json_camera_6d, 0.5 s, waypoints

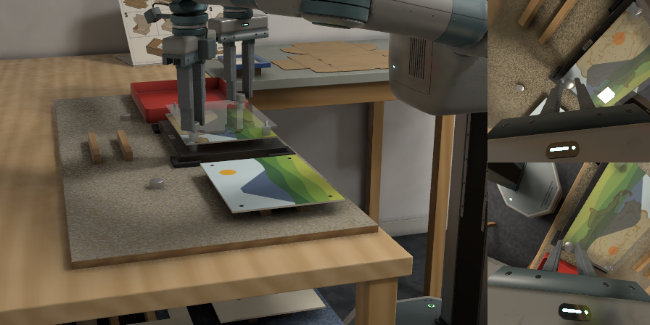R -9 -151 1640, 2 95 31, -79 20 -57, 32. L -96 -77 1417, 1 95 31, 41 -29 87, 32. Base. Camera 452, -1 -95 -31
{"right": {"position": [-0.009, -0.151, 1.640], "rotation": [0.607, 0.239, -0.758, -0.795, 0.201, -0.573], "gripper": 0.032}, "left": {"position": [-0.096, -0.077, 1.417], "rotation": [-0.914, -0.114, 0.390, 0.406, -0.290, 0.866], "gripper": 0.032}, "base": [0.000, 0.000, 0.000]}

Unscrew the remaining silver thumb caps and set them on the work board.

{"right": {"position": [-0.009, -0.152, 1.639], "rotation": [-0.581, 0.261, -0.771, -0.814, -0.165, 0.557], "gripper": 0.032}, "left": {"position": [-0.096, -0.077, 1.417], "rotation": [0.120, -0.309, 0.944, 0.993, 0.020, -0.119], "gripper": 0.032}, "base": [0.000, 0.000, 0.000]}
